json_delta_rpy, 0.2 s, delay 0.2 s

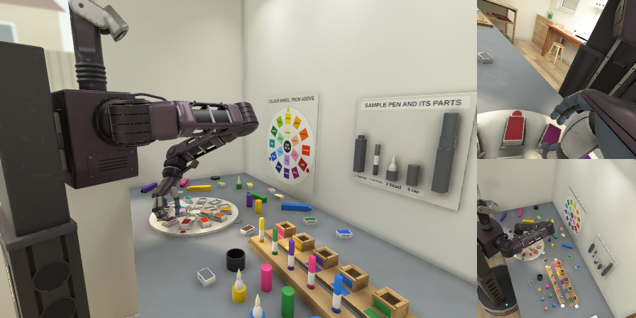R 198 -79 45, 1 -34 -94, -100 -9 3, 35, tips 13 18 104, 20 65 105, 5 65 105, -8 34 55, -18 33 49. Base. Camera -186 -688 349, 74 64 -19, 65 -76 -1

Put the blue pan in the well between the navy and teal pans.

{"arm": {"position": {"x": 20.4, "y": -21.0, "z": 4.8}, "rotation": {"roll": 1.5, "pitch": -0.2, "yaw": -7.7}, "grip": 0.45}}
